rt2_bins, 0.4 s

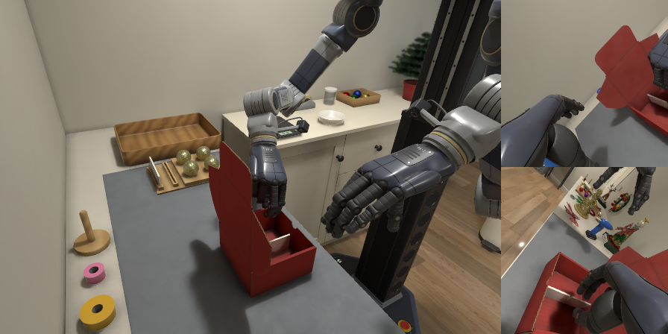R 507 48 118, 16 7 -98, 24 96 11, 20, tips 15 29 124, 24 64 125, 7 64 125, -10 40 66, -22 39 59. L 489 278 245, 25 -1 -97, -93 26 -25, 96, tips 15 12 123, 21 -106 124, 4 -106 125, -13 -107 122, -28 -104 102. Base. Camera 812 503 545, -42 -75 -51, -88 48 3

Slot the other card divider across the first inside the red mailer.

0 127 83 133 125 134 73 201 128 128 128 128 128 128 128 128 128 128 128 128 128 128 128 128 128 128 128 128 128 0 128 128 128 128 128 128 128 128 128 128 128 128 128 128 128 128 128 128
